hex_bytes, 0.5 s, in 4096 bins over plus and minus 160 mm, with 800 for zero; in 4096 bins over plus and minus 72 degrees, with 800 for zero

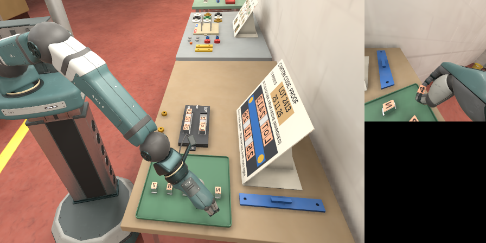R 52 592 353, 35 91 20, 49 0 -87, 10, tips 15 28 124, 15 64 126, 7 44 71. Base. Camera 671, -3 63 77, 100 5 0

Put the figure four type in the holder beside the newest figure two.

8546BC7AB8BA6D66DFFFF800800800800800800800800800800800800
